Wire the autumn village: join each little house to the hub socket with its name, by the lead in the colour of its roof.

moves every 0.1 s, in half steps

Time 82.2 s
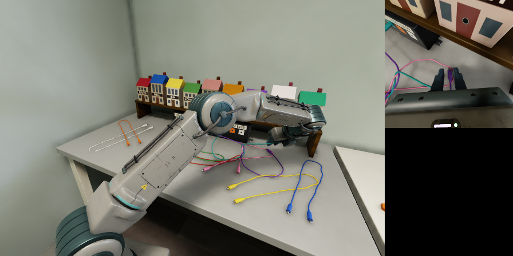C525 R585597417489577563599500517021e510538350

hold
hold
R500512500502500499497
R500524500502498499500
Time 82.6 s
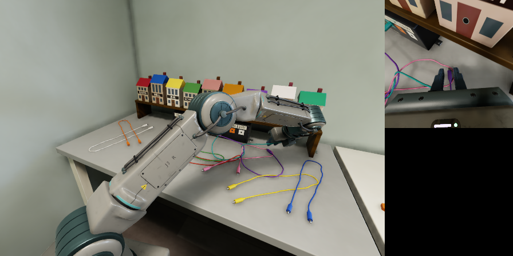C525 R585598417489576564599500517020e510538350

R500534500
R500536500
R499530498
R499524498e504510509
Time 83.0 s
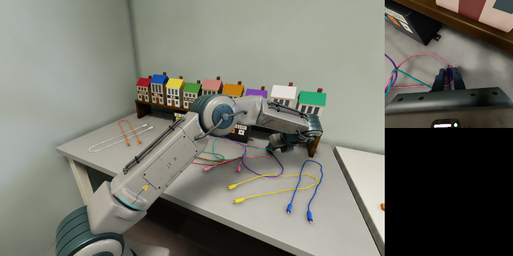C525 R585605416489576564598499518018e511539351

R500514500
hold
hold
R498502501500498503491
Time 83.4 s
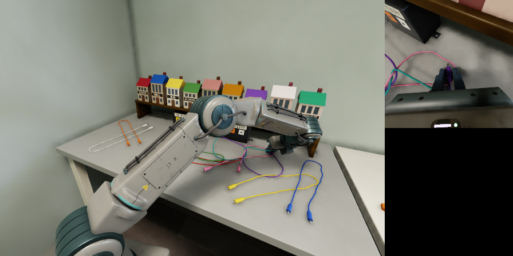C525 R586606416489576564598499518018e511540352

R498502501500498503491
R500502500500500500492
R500502500500500500495
R500502500500500500495
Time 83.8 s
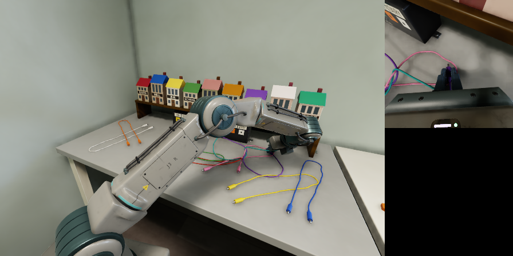C525 R585607416489576564598499518010e511541352

R500502500500500500495
hold
hold
R497488495501504502500
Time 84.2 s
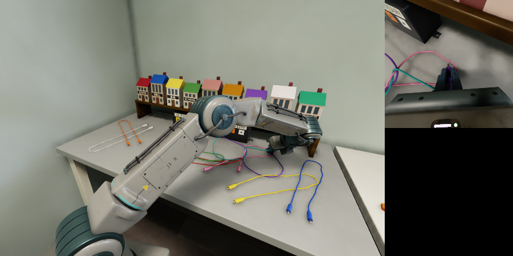C525 R585607416489576564598499518010e511540352

R493470490501510502500
R486446490500518500500
R481430494500524500500
R470418499500526500500
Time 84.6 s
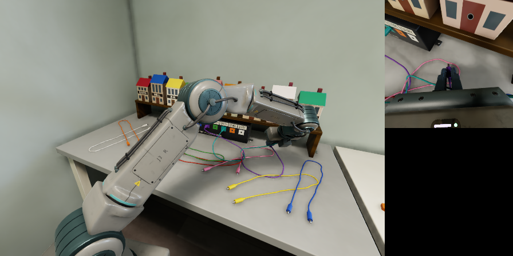C525 R582594414498576565600500503010e503531350

R462416505500526500500
R451418510500528500500
R442424511498528501500
R434432514498526501500
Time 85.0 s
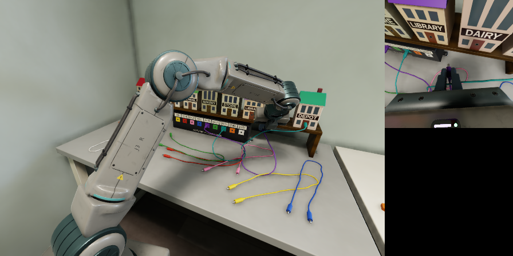C525 R571577417511576564598500482010e486517347

R433442520500526500500
R447460532500526500500
R468480544500526500500
R491498543500526500500e469502526
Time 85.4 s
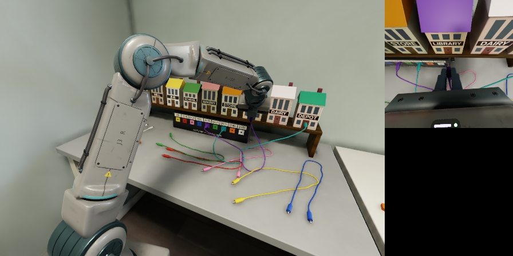C525 R561570423522576561594500466010e472511345

R503504529500522500500
R503504515500512500500
hold
hold
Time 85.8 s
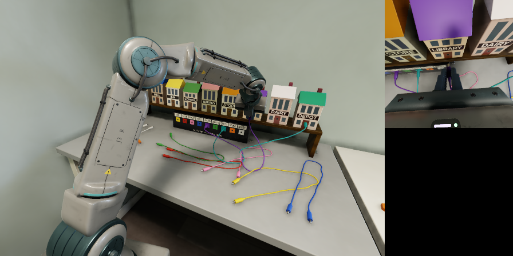C525 R561571427528576558590500456010e470511349

hold
hold
R506500513
R513500525
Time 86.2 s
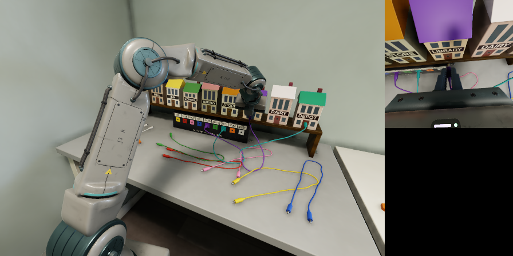C525 R562571429528576559590501456010e471512349

R514502527
R509500520
R507498517502502499500
R507500517
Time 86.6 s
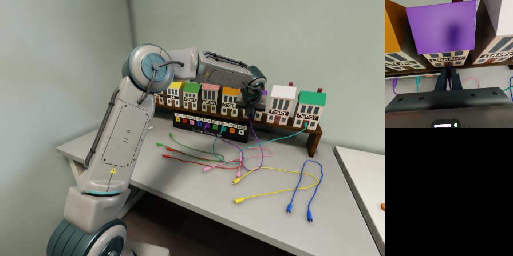C525 R564571433529576558590500456010e473515353

R508500519502500499500
R510500525503500498500
R508500521
hold
hold
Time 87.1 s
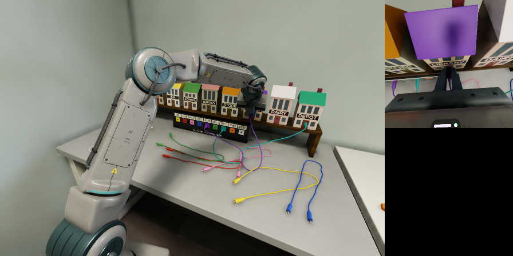C525 R565571435529576558590500456010e474516355

R502500506503500498500
R499500498502500499500
hold
R499500498
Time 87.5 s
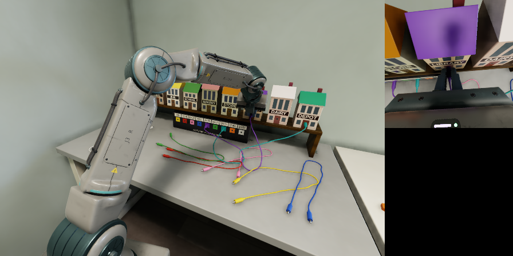C525 R565571435529576559590500455010e474516355

hold
hold
R499500498498500501514
hold
hold
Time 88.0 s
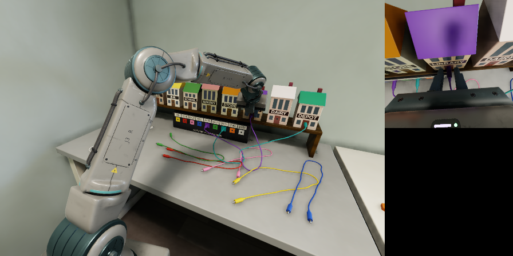C525 R565571435529576558590500456024e474516355

R502498499
R498494494500496500500
R491484487500492500500
R472474481500490500500
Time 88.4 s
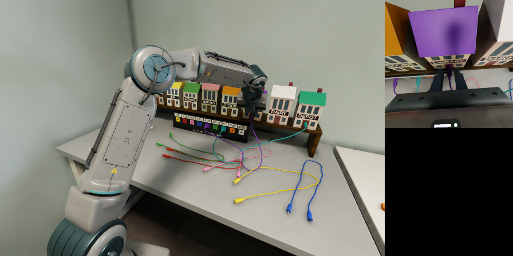C525 R564569433527576559591500458024e474515353

R450470481500488500500
R428476487500486500500
R410488497500486500500
R400500506500486500500
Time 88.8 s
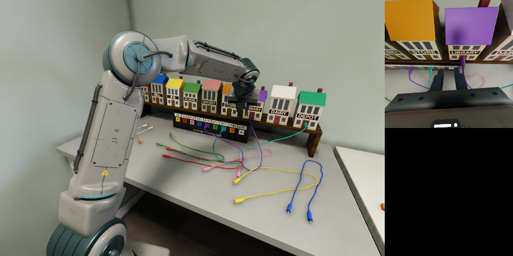C525 R550565430522576562594500467024e466508344

R400510514500486500500
R403516519498486501500
R403520521498486501500
R404524523500486500500
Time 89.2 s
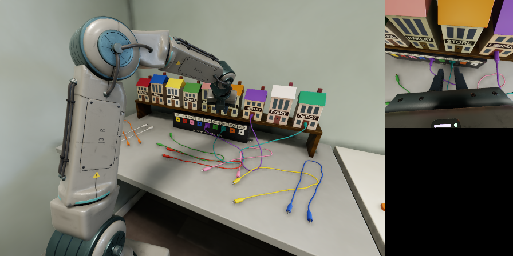C525 R528568434515576563597500477024e458504337

R406528526500486500500
R407530528500486500500
R408532530500484500500
R410534528498484501500
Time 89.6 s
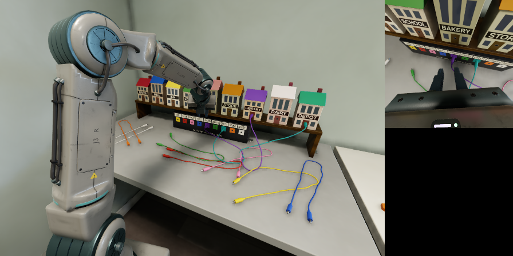C525 R508574440508576565599499488024e454503334

R412536532498486501500
R412538532501486502500e481502515
R414542531501486502500e482504520
R415546532500486500500
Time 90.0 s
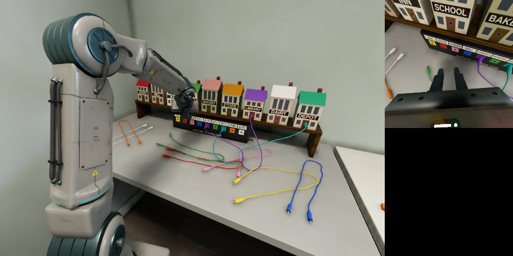C525 R488583447501576565600500499024e450503337

R418548533500486500500
R427548529500486500500
R441546524500486500500
R460540516500486500500
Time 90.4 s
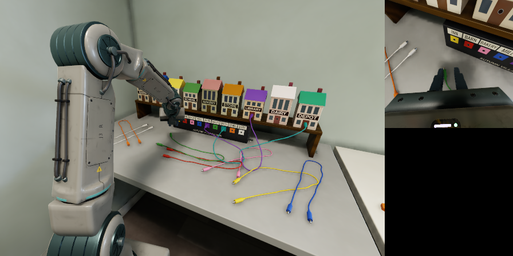C525 R473593453494576564600500509024e449506343

R480532509500486500500
R492520503500490500500
R498508501
hold
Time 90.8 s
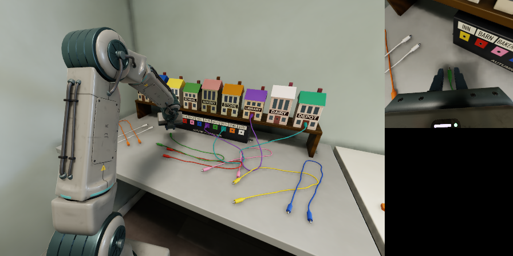C525 R470598454490576564599500516024e451507346

hold
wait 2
R500514500500498500500
R500526500
R500534500
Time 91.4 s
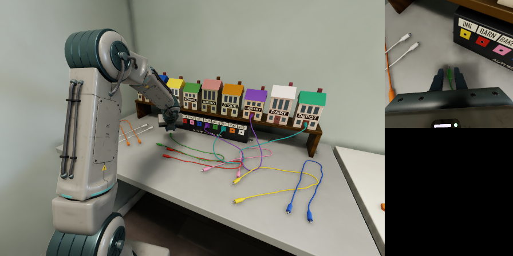C525 R470601454489576564599500517024e452508347

R500534500
R502530499
R500522500
R499512498
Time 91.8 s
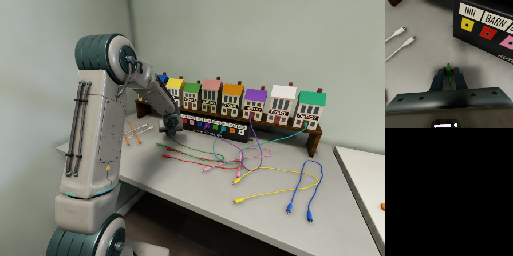C525 R470607454489576564599500517024e454509350

R500504500
R502500499500500500476
hold
hold
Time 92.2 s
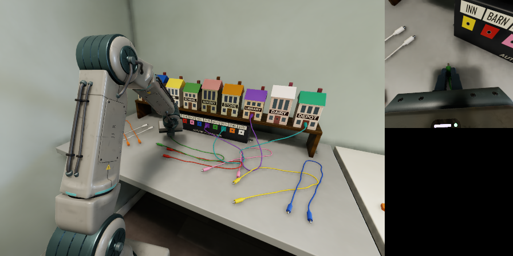C525 R470607454489576564599500517010e454509350

hold
hold
hold
R501486502500504500500
R503468500500510500500
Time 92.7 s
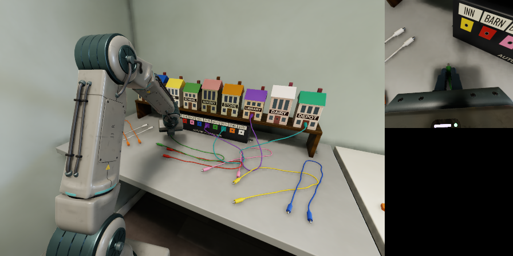C525 R470605454491576564599500515010e454509350

R509446496500514500500
R520434491500518500500
R540428484500518500500
R557432480500518500500
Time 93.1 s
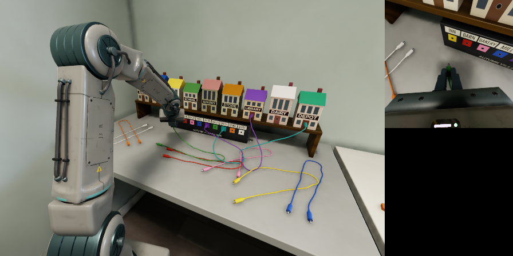C525 R476591452499576565600500502010e449505343

R572444477500520500500
R579456474500520500500
R587468474500520500500
R589478474500520500500
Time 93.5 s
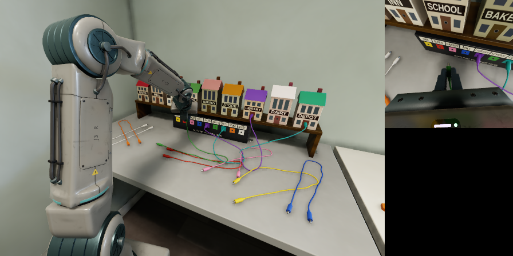C525 R494582446508576564599500487010e450504338

R591490476500520500500
R592502478500520500500
R591518483500520500500
R585532489500518500500e516516537
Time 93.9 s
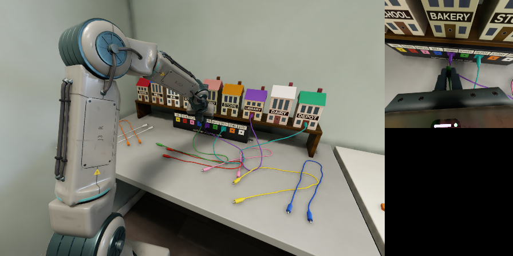C525 R514584442517576562596501473010e454505340

R567544498500518500500
R546550502502520499500
R525542504500520497500
R509530503500518500500
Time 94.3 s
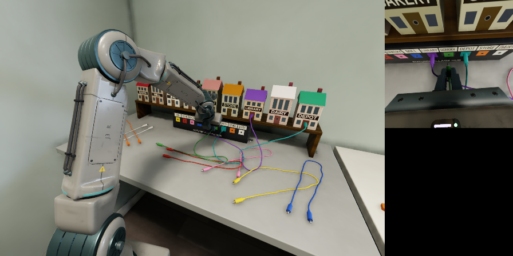C525 R523593443526576559591500459010e456508348

R501516502500512500500
hold
hold
hold
R506500515
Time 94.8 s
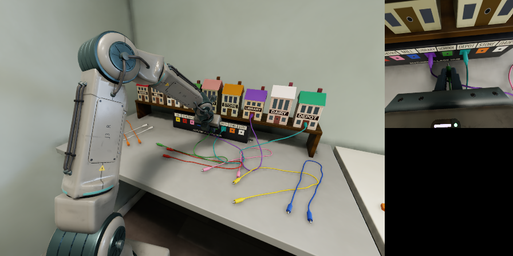C525 R523595443529576558590500456010e455509350

R513500525
R513500525
R508498519
R509500516
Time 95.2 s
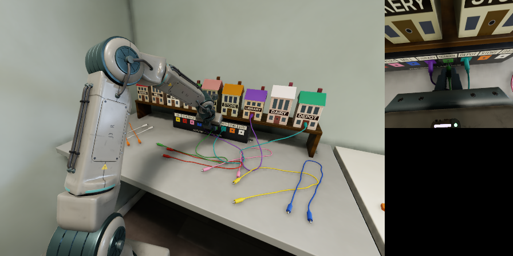C525 R525595447528576558590500456010e455511354

R510500518
R510498518502500499500
R510498522503500498500
R509500520
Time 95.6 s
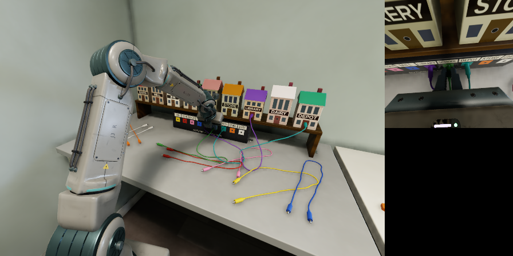C525 R526595450528576558590500456010e456513357

hold
hold
R503498505502500499500
R499498498
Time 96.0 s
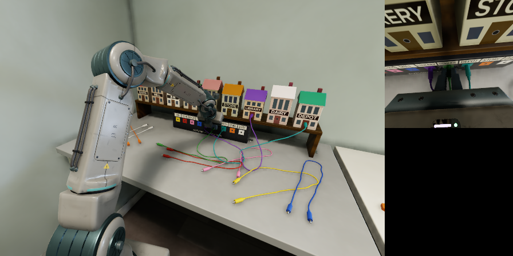C525 R527595451528576558590500456010e456513357

hold
R499498498500500500500
hold
hold
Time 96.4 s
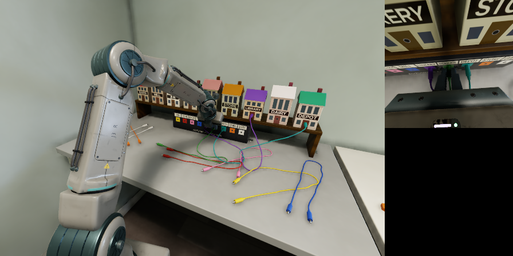C525 R526595451528576558590500456010e456513357

R499498498500500500514
hold
hold
hold
R499500498
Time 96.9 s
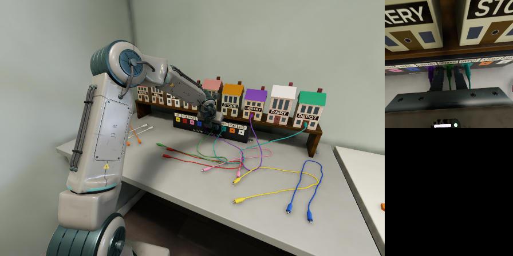C525 R526595450528576558590500456024e456513357

R494490492500496500500
R487480482500490500500
R472472473500480500500
R458472471500470500500
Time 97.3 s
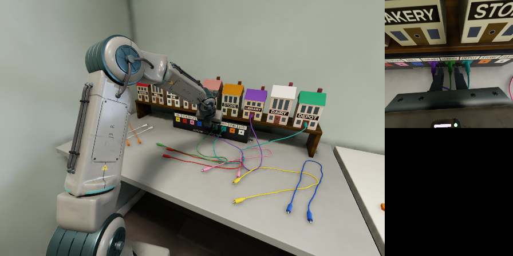C525 R523591447524576560593500463024e456510351

R449478472500464500500
R444484476500464500500
R441490478498464501500
R439494479498462501500
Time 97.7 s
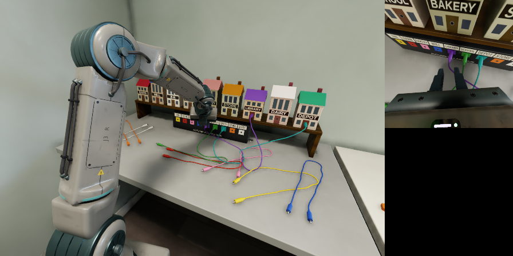C525 R511587441507576564599500489024e457505341

R439498482500462500500
R438500485501462502500
R438500485500462503500
R440502483498464501500
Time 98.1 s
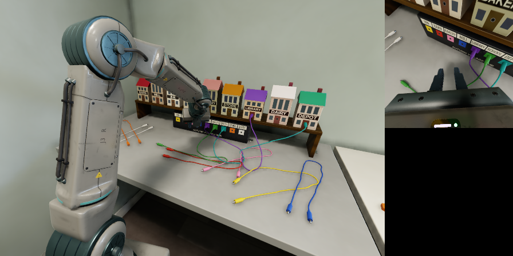C525 R498587438488576564598500518024e458504336

R438504485500464500500
R438506485500462500500
R438506485500462500500
R439506486500464500500
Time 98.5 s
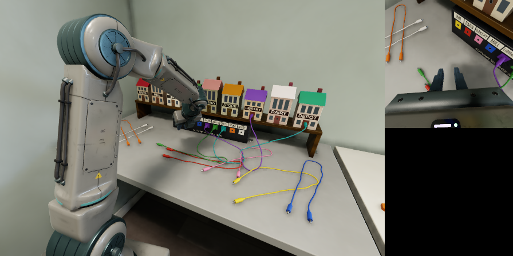C525 R484588434472576558590500544024e457503335

R438508487500464500500
R438512487498462501500
R439514486498462501500
R442518487500462500500
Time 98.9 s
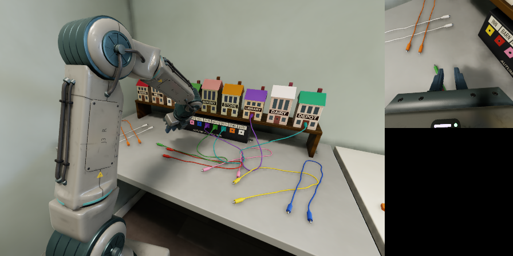C525 R471590431457576548574500567024e457504336

R442524487500462500500
R449530489498464501500e498510528
R468530493500470500500e501512533
R485526496500476500500
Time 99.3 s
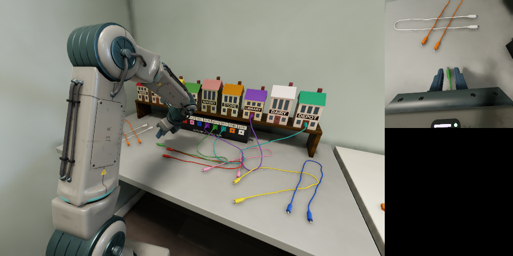C525 R460596429446576535554500584024e457506342

R494514499
R497504500500496500500
hold
hold
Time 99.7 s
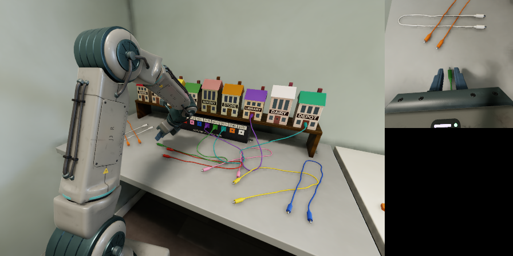C525 R459598429444576532549500587024e458507344

R501512502
R501526502500498500500
R500534500
R500534500500498500500
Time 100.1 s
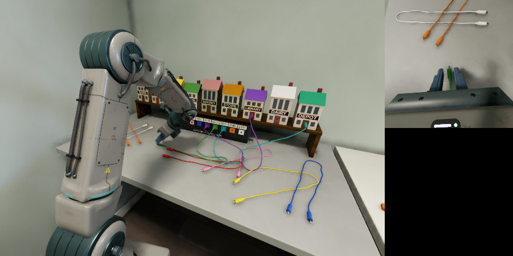C525 R459603429443576531548500588024e459508346

R500530500
R500522500
R499512498
hold
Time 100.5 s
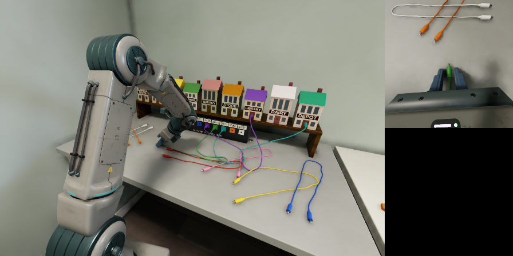C525 R459607429443576531547500588024e460509349

hold
R500500500500500500476
hold
hold
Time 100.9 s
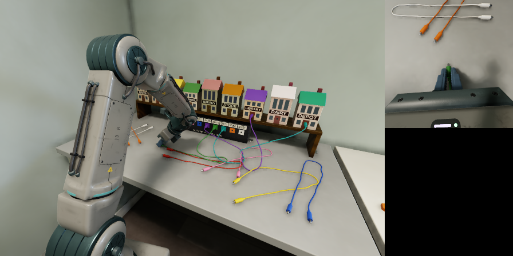C525 R459607429443576531547500588010e460509349

hold
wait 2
R501486502500504500500
R501468502500510500500
R504452502500520500500
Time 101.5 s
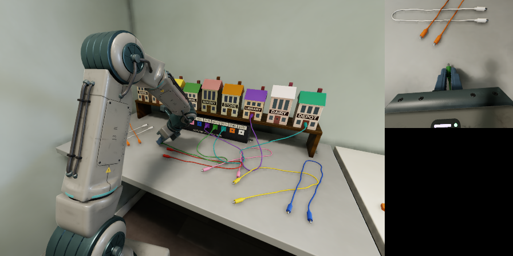C525 R460603429445576534552500585010e459508346

R505446504500530500500
R506444505500534500500
R510444508500536500500
R514446512500538500500
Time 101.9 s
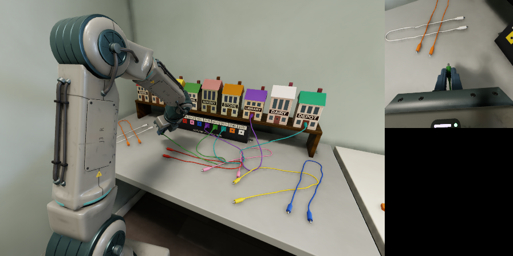C525 R462591431456576547572500569010e454503335

R516446513500538500500
R519448516500536500500
R524450520500538500500
R526454523500538500500
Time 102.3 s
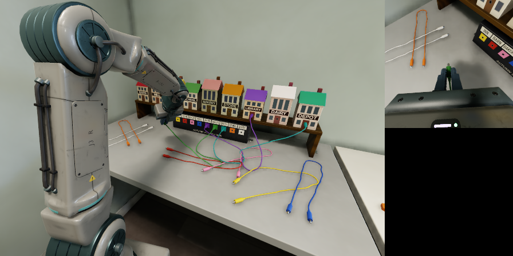C525 R466580434470577557589500546010e451501327

R528458527500538500500
R531464530500538500500
R534468532502538499500
R538472534502538499500
